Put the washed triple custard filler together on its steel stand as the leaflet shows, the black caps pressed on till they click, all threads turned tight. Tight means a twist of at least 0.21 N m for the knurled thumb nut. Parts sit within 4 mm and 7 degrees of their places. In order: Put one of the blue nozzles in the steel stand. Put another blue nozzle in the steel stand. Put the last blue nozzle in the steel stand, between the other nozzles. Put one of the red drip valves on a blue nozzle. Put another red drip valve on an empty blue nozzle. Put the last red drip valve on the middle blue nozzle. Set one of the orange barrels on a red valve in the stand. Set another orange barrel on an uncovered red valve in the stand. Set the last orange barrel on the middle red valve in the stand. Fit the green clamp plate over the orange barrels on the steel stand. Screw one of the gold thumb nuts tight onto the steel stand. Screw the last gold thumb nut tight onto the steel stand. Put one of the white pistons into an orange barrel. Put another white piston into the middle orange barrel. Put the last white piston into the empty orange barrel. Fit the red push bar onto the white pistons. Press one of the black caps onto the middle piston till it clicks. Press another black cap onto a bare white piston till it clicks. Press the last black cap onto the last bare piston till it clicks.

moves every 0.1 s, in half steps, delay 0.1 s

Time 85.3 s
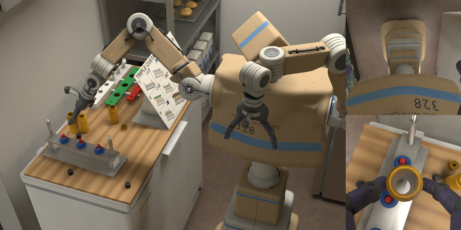C539 R383795618446584507512500599036t500475646i500527646e462702630 L549740513500600500407500536126t500575646i500426647e612681536

R446506505
R450510506
R462514506
R481522504
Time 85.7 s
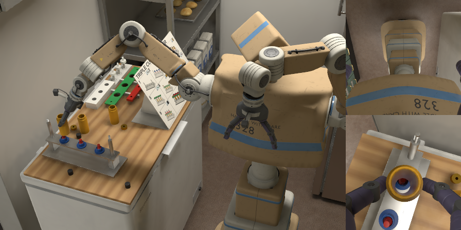C539 R372799619446584507512499599036t500475646i500527646e455708627 L549740513500600500407500536126t500575646i500426647e612681536

R495528503502500502500
R502528500
R504526499
R504520501
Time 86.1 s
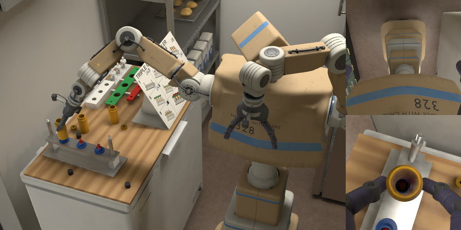C539 R371805619446584508512499599036t500475646i500527646e453712627 L549740513500600500407500536126t500575646i500426647e612681536

R503518503
R503510503
hold
hold
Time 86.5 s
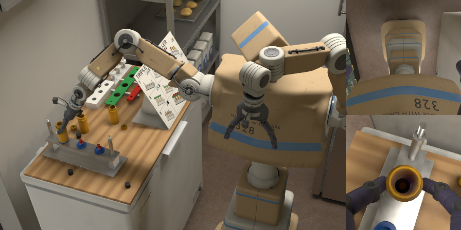C539 R371808619446584508512499599036t500475646i500527646e452714627 L549740513500600500407500536126t500575646i500426647e612681536

Rt500507498i500489497
Rt500501500i500499500
Rt500498500i500502500
Rt500496500i500504500
Rt500493500i500505500
Rt500493500i500505500
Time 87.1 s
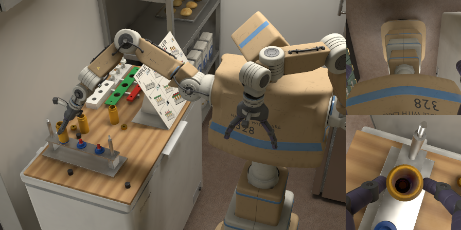C539 R371808619446584508512499599042t500471646i500530647e452714627 L549740513500600500407500536126t500575646i500426647e612681536

Rt500496500i500503500
Ri500501500
hold
hold
R502478500t500498500i500502500
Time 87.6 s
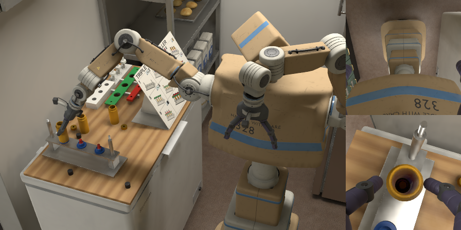C539 R371808619446584508512499599051t500466646i500533647e452714627 L549740513500600500407500536126t500575646i500426647e612681536

R502458500
R504434501
R507422506
R511428515500506500500
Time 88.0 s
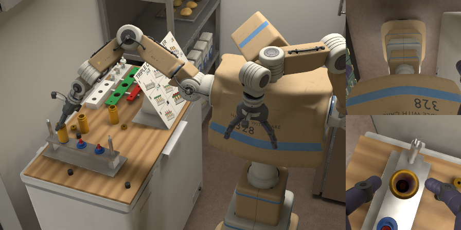C539 R371796619445583508512499599054t500465646i500535646e456707627 L549740513500600500407500536126t500575646i500426647e612681536

R520450529500512500500
R533482548498520500500
R545508565498528500500
R553524577500532500500
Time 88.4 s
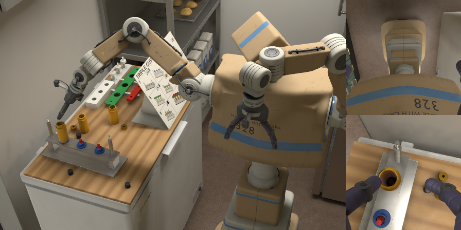C539 R377792629447584515526500597054t500464646i500535646e461703630 L549740513500600500407500536126t500575646i500426647e612681536

R559530576500532500500
R566532575500534500500
R568532574500534500500
R568532572500532500500
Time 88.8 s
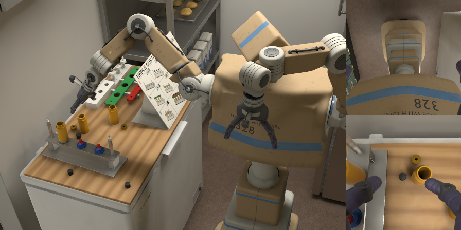C539 R390799644452583526548500588054t500464646i500535646e465703635 L549740513500600500407500536126t500575646i500426647e612681536

R573532571500532498500
R576532567500532498500e511510525
R576530565500532500500
R576530563500532500500
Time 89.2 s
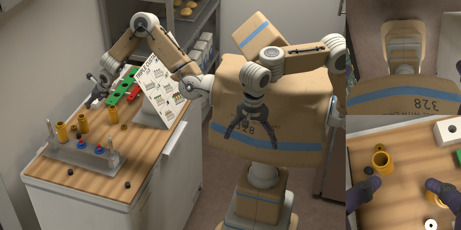C539 R405806659459584536566500575054t500464646i500535646e468704640 L549740513500600500407500536126t500575646i500426647e612681536

R575528559500530500500
R558522543500522500500
R543514530500516500500
R523504517
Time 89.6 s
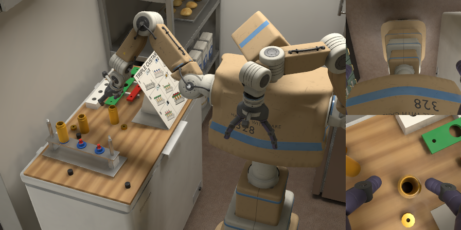C539 R417812668465584543578501562054t500464646i500535646e471705643 L549740513500600500407500536126t500575646i500426647e612681536

hold
hold
R502498500
R502500500
R502510500
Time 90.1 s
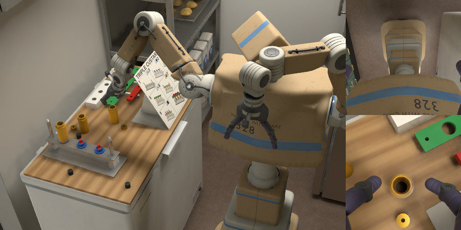C539 R418812669466584543579500562054t500464646i500535646e471705644 L549740513500600500407500536126t500575646i500426647e612681536

R502522498
R502534498
R502538498
R502538500
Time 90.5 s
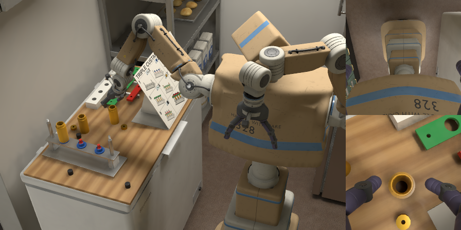C539 R418818669466584543579500562054t500464646i500535646e467710644 L549740513500600500407500536126t500575646i500426647e612681536

R502538500500500500500
R502532500
R502526498
R504512501
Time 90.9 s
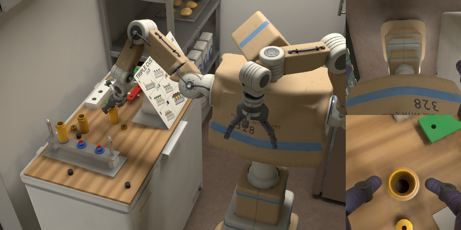C539 R418826669466584543579500562054t500464646i500535646e463715644 L549740513500600500407500536126t500575646i500426647e612681536

R504502501
hold
hold
hold
hold
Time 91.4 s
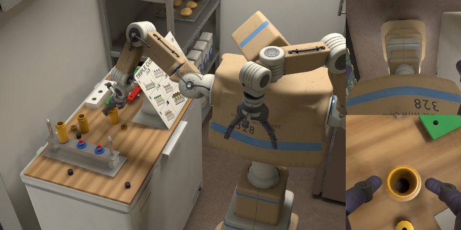C539 R418827669466584543579500562054t500464646i500535646e463716644 L549740513500600500407500536126t500575646i500426647e612681536

R502498500
R502500500
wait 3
Rt500505500i500495500
hold
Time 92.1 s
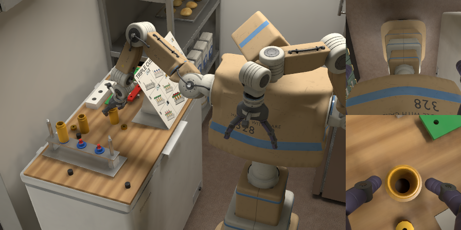C539 R418827669466584543579500562053t500465646i500535647e462716644 L549740513500600500407500536126t500575646i500426647e612681536

Rt500505500i500495500
Rt500505500i500495500
Rt500505500i500495500
Rt500505500i500495500
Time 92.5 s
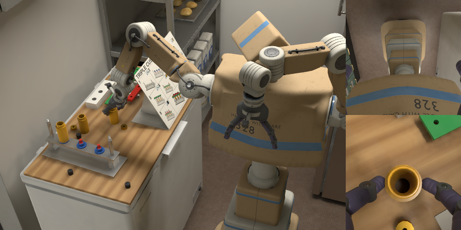C539 R418827669466584543579500562040t500472646i500528647e462716644 L549740513500600500407500536126t500575646i500426647e612681536

Rt500505500i500495500
Rt500502499i500496499
Rt500507498i500489497
Rt500512496i500481494
Rt500513496i500480494
Rt500514496i500480494
hold
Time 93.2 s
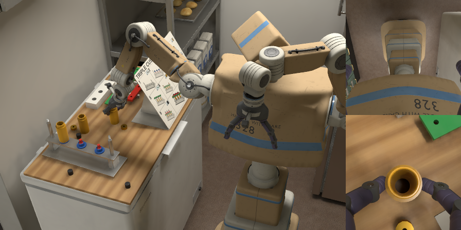C539 R418827669466584543579500562035t500474646i500526646e462716644 L549740513500600500407500536126t500575646i500426647e612681536

hold
R502478500
R499462496e516480501
R491450478500498500500e513474495
R477446454500494500500e503474484
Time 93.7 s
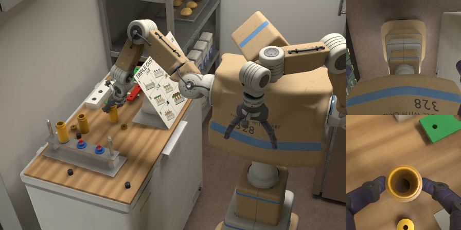C539 R417821667466584543578500562035t500474646i500526646e465712644 L549740513500600500407500536126t500575646i500426647e612681536

R466448431500490500500e491478474
R460456418500490500500e482488470
R460458410500488500500
R465458405500488500500
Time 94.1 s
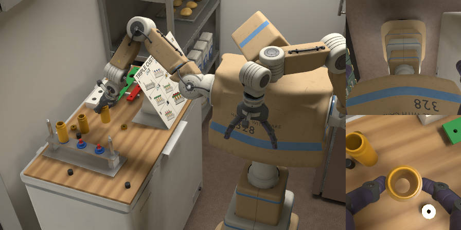C539 R408812651463584540574500568035t500474646i500526646e463708638 L549740513500600500407500536126t500575646i500426647e612681536

R472458404500488500500
R477458405500488500500
R482458402500488500500
R486458403500488500500
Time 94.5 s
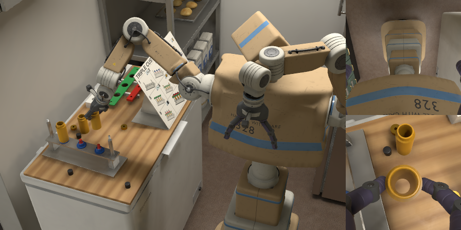C539 R403804630460584537568499574035t500474646i500526646e459706630 L549740513500600500407500536126t500575646i500426647e612681536

R491458400500488500500
R495460407500488500500
R498470426498490502500
R500478451498494502500
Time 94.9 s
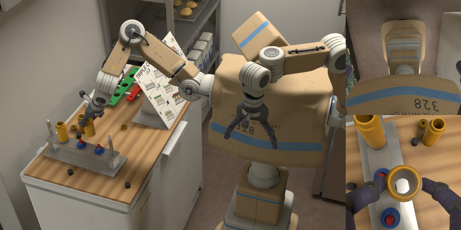C539 R401797611457584534561499579035t500474646i500526646e456704622 L549740512500600500407500536126t500575646i500426647e612681536

R501486476
hold
hold
hold
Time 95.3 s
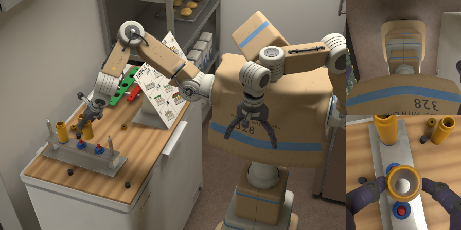C539 R401795608456584533561500580035t500474646i500526646e455704620 L549740513500600500407500536126t500575646i500426647e612680536

R516500491
R530502482
R540504474e495494474
R543506472500500498500e498488463
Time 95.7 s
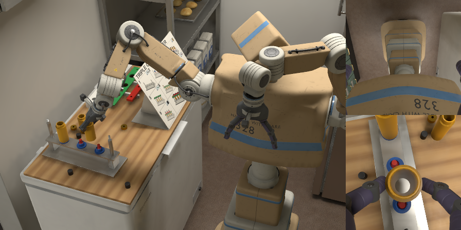C539 R405796605456584533560500580035t500474646i500526646e455703618 L549740513500600500407500536126t500575646i500426647e612680536

R538514475500500498500e493496464
R528522484
R516528491
R507530497
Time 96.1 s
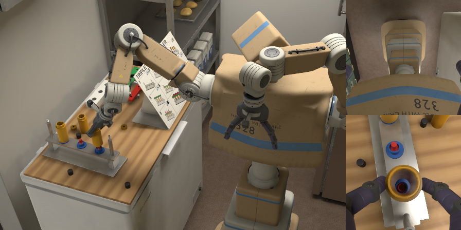C539 R411801601457584533560499580035t500474646i500526646e453704612 L549740513500600500407500536126t500575646i500426647e612681536

R504526501
R502522502
R504520501
R504516501
